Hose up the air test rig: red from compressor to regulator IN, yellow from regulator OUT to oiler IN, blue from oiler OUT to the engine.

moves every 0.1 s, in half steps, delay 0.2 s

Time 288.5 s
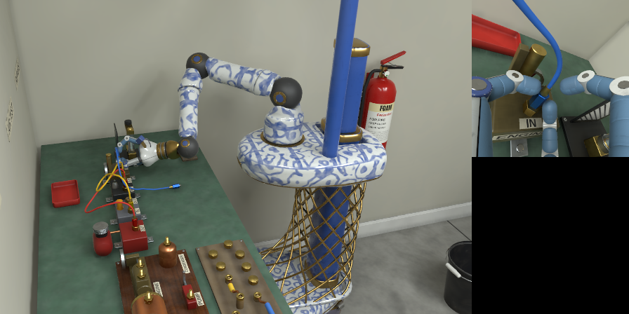C529 R405707630402521507506496600025t500480632i518510632m481510633e472644689

R525478499m501502499
R534470499t500496500i504503500m500503499
R540466499501498498500i503502500
R537472496503492497500
R529486493506482493500t500499500e520470524
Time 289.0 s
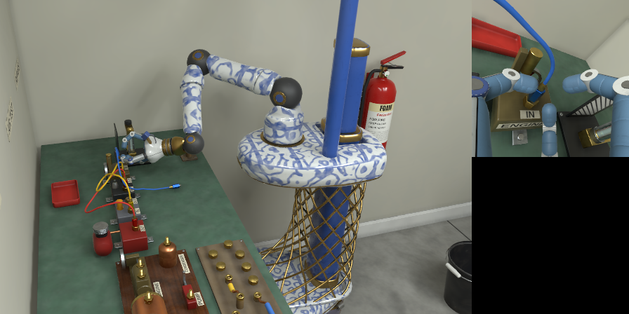C529 R410703629402521506506496600034t500476633i521512633m477512633e473640690

R522500494508476488500
R519508497509472482500
R520512495512472480500
R524514494512474478500
R527514493513476475500
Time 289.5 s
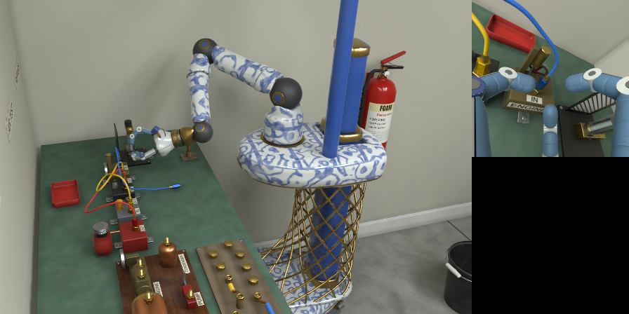C529 R418700628405529493490491599038t500473632i523514633m476514633e479631696

R529514493514476473500
R531512494514480471500
R531514492513482468500
R534514489511484468500
R534512489511486468500
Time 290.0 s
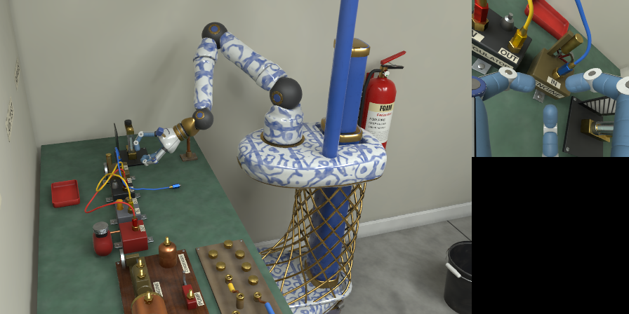C529 R425705626417551478467484593038t500473632i523514633m476514633e487617697

R536512489512490466500
R537512487510492463500
R537512487511494461500e523438434
R537512487511496461500e523440417
R539512488510498463500e526440397
